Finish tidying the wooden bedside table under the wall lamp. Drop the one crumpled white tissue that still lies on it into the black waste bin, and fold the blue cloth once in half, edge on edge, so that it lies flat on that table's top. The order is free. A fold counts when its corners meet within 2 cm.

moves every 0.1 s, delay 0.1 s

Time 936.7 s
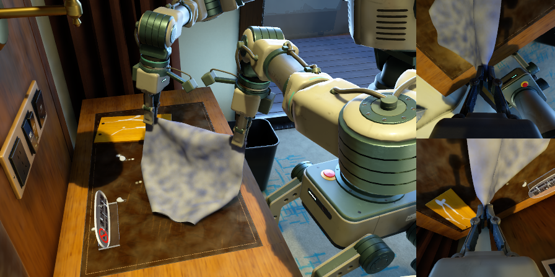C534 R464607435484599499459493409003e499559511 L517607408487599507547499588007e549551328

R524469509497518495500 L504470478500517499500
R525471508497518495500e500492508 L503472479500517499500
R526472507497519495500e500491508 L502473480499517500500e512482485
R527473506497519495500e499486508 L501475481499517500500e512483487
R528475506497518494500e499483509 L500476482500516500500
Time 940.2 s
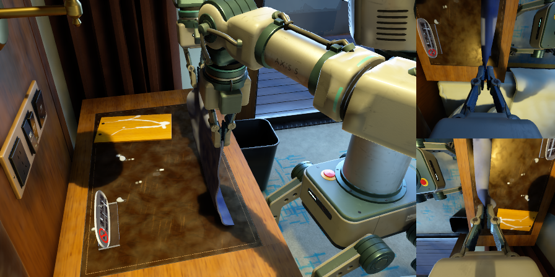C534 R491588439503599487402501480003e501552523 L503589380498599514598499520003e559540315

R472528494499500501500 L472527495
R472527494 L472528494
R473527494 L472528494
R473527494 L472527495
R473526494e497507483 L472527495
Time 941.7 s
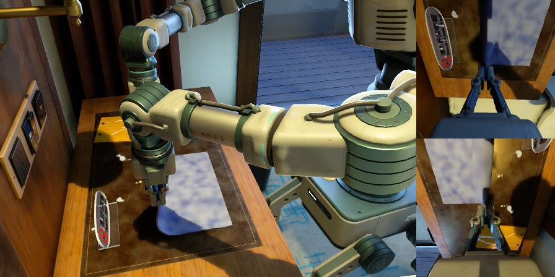C534 R462618433503599486402500480003e500562511 L474619374497599513598500520003e547553331

R524500508502501490500 L520500507502503490500e496500506
R528502509502501488500 L523501508503504488500
R528505508502500487500 L524505507503504488500
R527508506502499488500 L524508506502503489500
R524511505502499489500 L524511505502502489500
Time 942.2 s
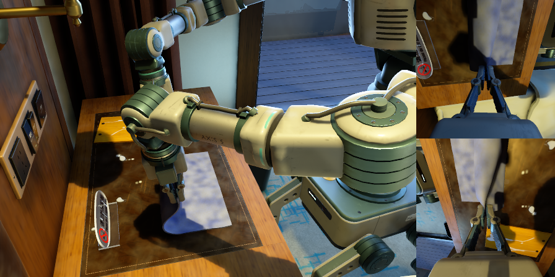C534 R474620437521597489404518481003e502564513 L484620377515597517597482514003e547554332

R523513504502499490500 L524514505502502489500
R521514503502499491500 L521515504502502491500
R518515503502499492500 L518516503501502492500
R514515502501499494500 L515516502501501493500
R511515502501499495500 L512515502501500495500
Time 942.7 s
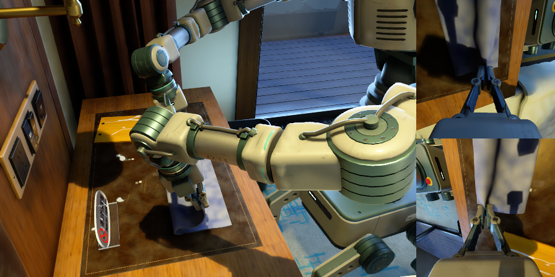C534 R486628439538592493409536480003e504569513 L496629380533592519593465510003e548560334

R509513501501499496500 L509513501500500496500
R508511501500499497540e501504496 L508511501500501497540e497505507
R505505501500500499540 L505505501500501499540
R501498500500500500538 L501499500500500500540
R501496500 L501496499500500500532
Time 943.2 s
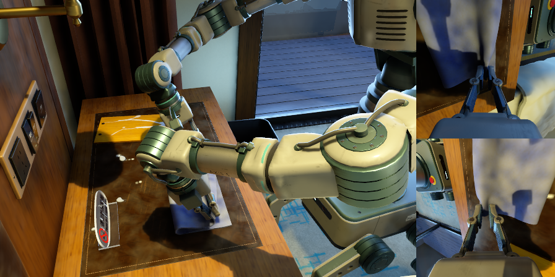C534 R490635440544590494412542479021e505572512 L500636381540590520590458509014e548564336

R501496500 L501496500
L501497500
hold
hold
hold
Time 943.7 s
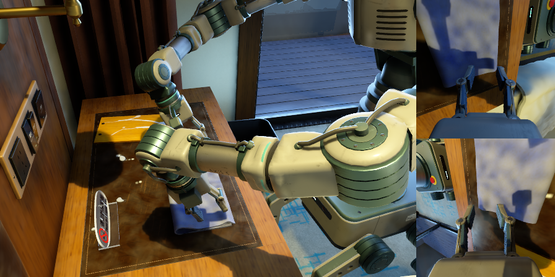C534 R490634440544590494412542479046e505572512 L500635381540590519590458509046e548563336

hold
R499487502500501504500 L500487497500499504500
R497476504499501508540 L499475495499498507540
R497466506498501510540 L500466492498498510540
R500462509498502511540 L503462490498498512540
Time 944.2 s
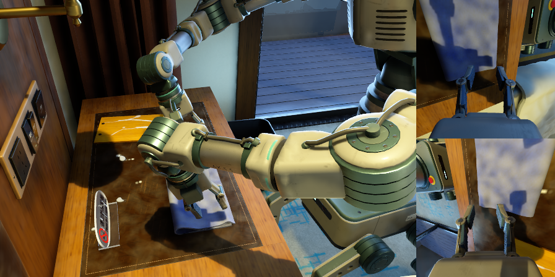C534 R489629441539592493409537480047e505569515 L499630380534592519592463511046e549561332

R506459515498502514537 L510458487498498513540e521477468
R512457519498502515500 L517456485498498514524
R514457520498502514500 L520457484498498515500
R514461519498502513500 L520461485498498513500
R511470514498501509500 L515470489498499509500
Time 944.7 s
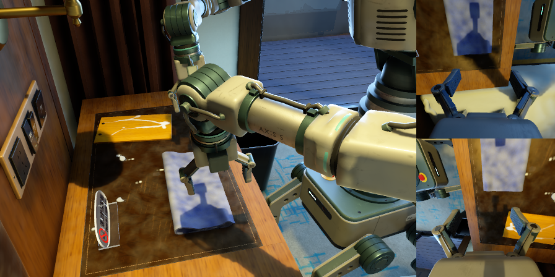C534 R493607449513598488402511482096e508559532 L505608373508598516598489515096e563549314

R507480509499501506500 L510480493499500506500
R503490505 L505491496
L502496499500500500500
L500498500
hold
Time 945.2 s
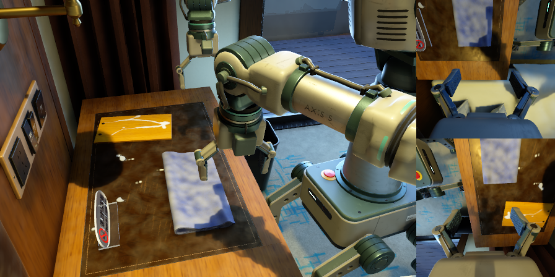C534 R496598454502599486401499484096e510555539 L510599369497599514599500516096e570545308

hold
hold
hold
hold
hold
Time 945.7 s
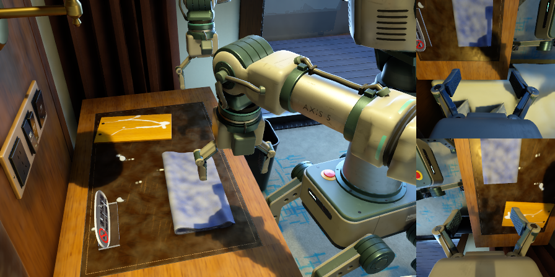C534 R496598454502599486401500484096e510555539 L510599369498599514599500516096e570545308

hold
hold
hold
hold
hold
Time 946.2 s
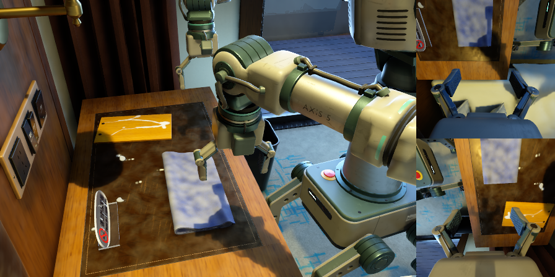C534 R496598454502599486401500484096e510555539 L510599369498599514599500516096e570545308

hold
hold
hold
hold
hold
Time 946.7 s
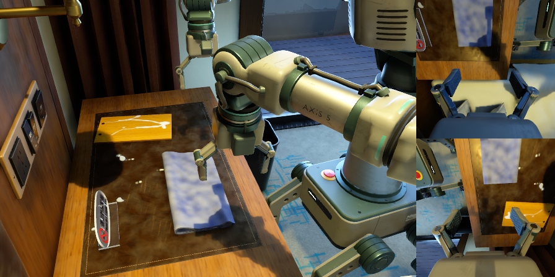C534 R496598454502599486401500484096e510555539 L510599369498599514599500516096e570545308

done
